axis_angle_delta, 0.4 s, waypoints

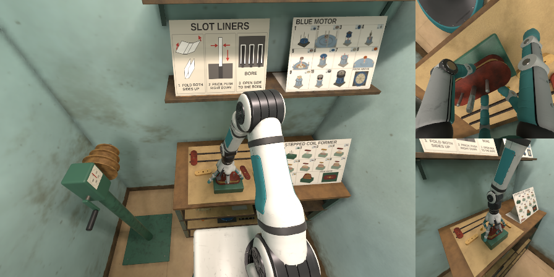R 518 43 920, 0 -1 -100, 100 5 0, 57, tips 0 -41 146, 100 -33 140, 21 29 146, -19 27 146, -95 -31 142. Base. Camera 22 182 1805, 67 -5 -74, -7 -100 0

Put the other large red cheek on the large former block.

position: 0.0 0.0 -2.2; rotation: -0.08 -0.99 0.15 0.1; gripper: 4.2; thumb: 0.0 1.9 -0.8; index: 0.0 0.0 0.0; middle: -0.4 -1.4 -0.5; ring: 0.1 -1.8 -0.6; little: 0.6 0.2 0.3
base: 0.0 0.0 0.0
